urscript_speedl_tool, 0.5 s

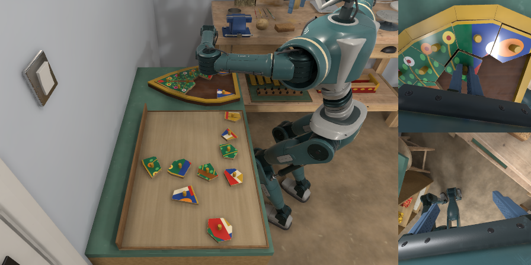R 494 511 1410, 0 100 0, 69 0 72, 110. L 41 748 1188, -1 100 1, 96 1 -27, 11. Base. Camera 801, 0 71 71, 100 0 0

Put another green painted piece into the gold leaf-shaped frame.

speedl(in_tool([0.000, 0.000, 0.000, 0.00, 0.00, 0.00]), a=5) # right
rq_move(0) # right
speedl(in_tool([0.004, -0.005, 0.012, 0.00, 0.00, 0.00]), a=5) # left
rq_move(255) # left
set_base([0.000, 0.000, 0.000])
